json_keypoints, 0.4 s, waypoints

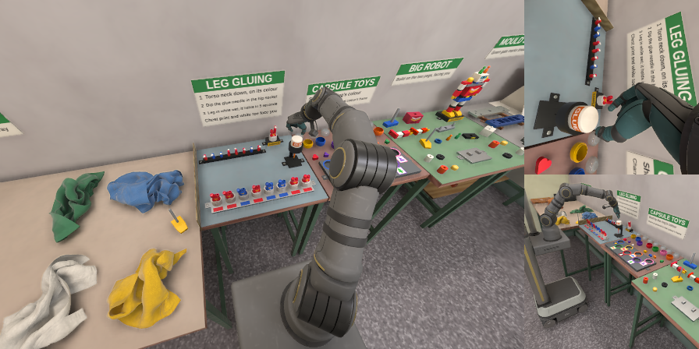R 610 -167 976, 25 -33 -91, 71 70 -6, 21, tips 12 16 105, 13 63 105, 5 36 62. Base. Head -15 48. Camera 16 138 1443, 65 -17 -74, -26 -97 0
{"arm": {"points": [579.7, -127.5, 1085.0, 595.3, -181.7, 977.2, 624.3, -153.1, 974.7], "thumb": [12.5, 16.2, 104.5], "index": [12.8, 62.8, 105.3], "middle": [5.1, 36.3, 62.1]}, "base": [0.0, 0.0, 0.000], "head": [-0.264, 0.839]}

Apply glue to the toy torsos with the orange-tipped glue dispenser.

{"arm": {"points": [579.7, -142.8, 1089.7, 593.8, -185.6, 976.6, 622.6, -157.1, 976.7], "thumb": [12.4, 16.3, 104.5], "index": [12.6, 63.1, 105.4], "middle": [4.8, 36.6, 61.5]}, "base": [0.1, -0.1, 0.000]}
